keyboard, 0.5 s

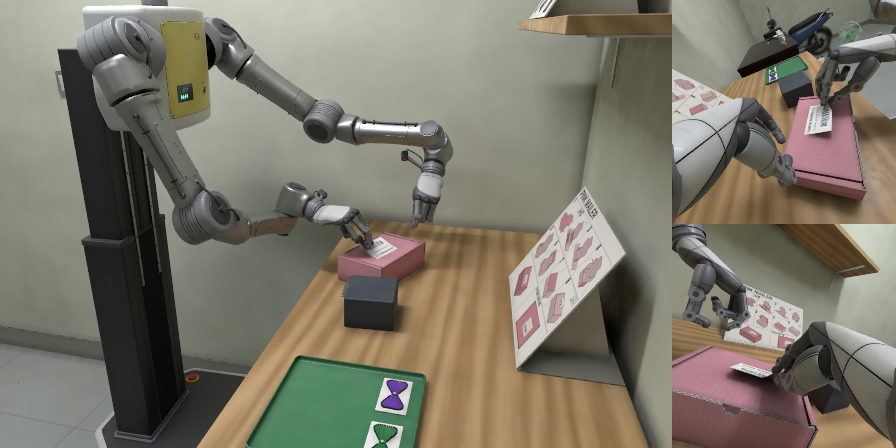R 73 531 1288, 60 79 -13, 57 -54 -63, 0, tips 18 44 134, 27 55 136, 7 57 135, -11 47 60. L 207 510 1362, -24 97 -3, 10 5 99, 10, tips 17 -32 122, 18 -69 123, 7 -47 80, -11 -44 71. Base. Camera 1430, 0 35 94, 100 1 0

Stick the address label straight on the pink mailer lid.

R> d1 r1 s2 q3 index 0 1 0 L> x1
